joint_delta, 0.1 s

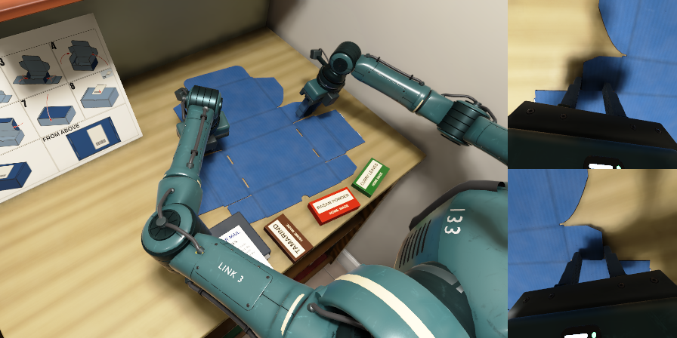R joints 58 24 -53 64 55 -82 23, 614 -187 23, 20 12 -97, 12 -99 -10, 41. L joints 65 22 -69 63 62 -77 32, 613 139 22, 20 -10 -97, -10 -99 8, 40. Torso joints 378. Base. Camera 89 410 758, 45 -39 -80, -51 -85 13

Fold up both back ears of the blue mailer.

R482512508550467517582499 L491512502546462515584499 B500500500
